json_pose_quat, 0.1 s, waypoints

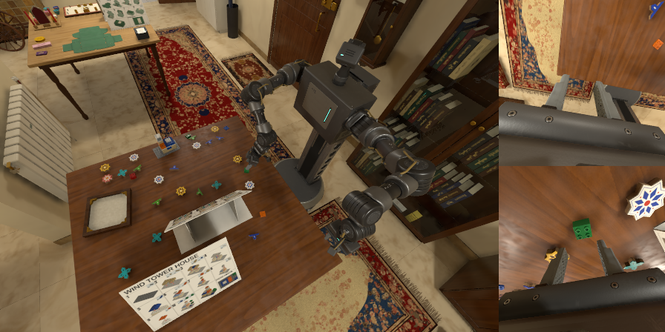R 533 -26 72, 29 -19 -94, 55 83 0, 49. L 519 598 326, 0 0 -100, -3 -100 0, 41. Base. Camera 932 589 1156, -31 -46 -83, -87 50 5
{"right": {"position": [0.533, -0.026, 0.072], "rotation": [0.166, 0.284, 0.943, -0.049], "gripper": 0.049}, "left": {"position": [0.519, 0.598, 0.326], "rotation": [0.000, 1.000, -0.016, 0.002], "gripper": 0.041}, "base": [0.000, 0.000, 0.000]}

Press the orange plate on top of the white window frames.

{"right": {"position": [0.535, -0.023, 0.071], "rotation": [0.166, 0.284, 0.943, -0.051]}, "left": {"position": [0.521, 0.603, 0.320], "rotation": [0.000, 1.000, -0.011, 0.000]}, "base": [0.000, 0.000, 0.003]}
